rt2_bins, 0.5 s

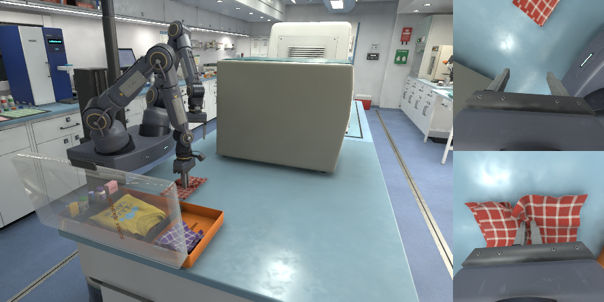R 356 -65 14, 0 0 -100, 0 -100 0, 9. L 286 161 160, 1 -9 -100, -87 -49 4, 79. Base. Camera 932 -1031 579, -35 87 -34, 93 38 2

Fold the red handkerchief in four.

0 128 129 139 128 128 128 241 128 128 128 128 128 128 71 128 128 128
